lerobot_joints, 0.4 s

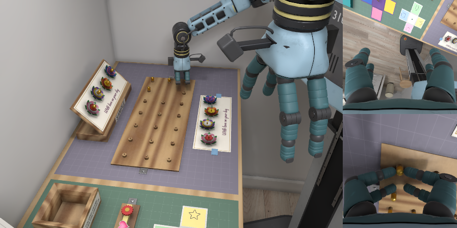R joints -40 66 14 90 -110 62 92, 283 -548 1, 0 0 -100, 15 99 0, 12, tips 19 -14 109, 19 14 109, -19 14 109, -19 -14 109. L joints 140 63 -105 124 -54 103 -28, 330 219 441, 0 0 -100, 0 -100 0, 112, tips 19 66 131, 19 -66 131, -19 -66 131, -19 66 131. Torso joints 787. Base. Camera 534 523 715, -15 -77 -62, -98 20 -2
{"right_j1.pos": -40.4, "right_j2.pos": 65.9, "right_j3.pos": 14.0, "right_j4.pos": 89.6, "right_j5.pos": -110.3, "right_j6.pos": 62.4, "right_j7.pos": 92.0, "right_grip.pos": 11, "right_thumb_x.pos": 18.6, "right_thumb_y.pos": -13.9, "right_thumb_z.pos": 109.4, "right_index_x.pos": 18.6, "right_index_y.pos": 14.2, "right_index_z.pos": 109.2, "right_middle_x.pos": -18.6, "right_middle_y.pos": 14.4, "right_middle_z.pos": 109.2, "right_ring_x.pos": -18.6, "right_ring_y.pos": -14.5, "right_ring_z.pos": 109.2, "left_j1.pos": 140.0, "left_j2.pos": 63.2, "left_j3.pos": -104.6, "left_j4.pos": 124.2, "left_j5.pos": -54.5, "left_j6.pos": 102.7, "left_j7.pos": -27.9, "left_grip.pos": 100, "left_thumb_x.pos": 18.6, "left_thumb_y.pos": 66.1, "left_thumb_z.pos": 131.0, "left_index_x.pos": 18.6, "left_index_y.pos": -66.1, "left_index_z.pos": 131.0, "left_middle_x.pos": -18.6, "left_middle_y.pos": -66.1, "left_middle_z.pos": 131.0, "left_ring_x.pos": -18.6, "left_ring_y.pos": 66.1, "left_ring_z.pos": 131.0, "t1.pos": 787.3, "forward.pos": 0.0, "left.pos": 0.0, "turn_left.pos": 0.0}

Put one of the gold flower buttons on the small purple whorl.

{"right_j1.pos": -42.0, "right_j2.pos": 66.1, "right_j3.pos": 16.0, "right_j4.pos": 90.5, "right_j5.pos": -110.2, "right_j6.pos": 63.0, "right_j7.pos": 92.2, "right_grip.pos": 9, "right_thumb_x.pos": 18.6, "right_thumb_y.pos": -12.9, "right_thumb_z.pos": 108.5, "right_index_x.pos": 18.6, "right_index_y.pos": 13.4, "right_index_z.pos": 108.3, "right_middle_x.pos": -18.6, "right_middle_y.pos": 6.7, "right_middle_z.pos": 109.3, "right_ring_x.pos": -18.6, "right_ring_y.pos": -6.8, "right_ring_z.pos": 109.2, "left_j1.pos": 140.0, "left_j2.pos": 63.1, "left_j3.pos": -104.6, "left_j4.pos": 124.2, "left_j5.pos": -54.5, "left_j6.pos": 102.7, "left_j7.pos": -27.9, "left_grip.pos": 100, "left_thumb_x.pos": 18.6, "left_thumb_y.pos": 66.1, "left_thumb_z.pos": 131.0, "left_index_x.pos": 18.6, "left_index_y.pos": -66.1, "left_index_z.pos": 131.0, "left_middle_x.pos": -18.6, "left_middle_y.pos": -66.1, "left_middle_z.pos": 131.0, "left_ring_x.pos": -18.6, "left_ring_y.pos": 66.1, "left_ring_z.pos": 131.0, "t1.pos": 787.3, "forward.pos": -0.2, "left.pos": 0.1, "turn_left.pos": 0.0}
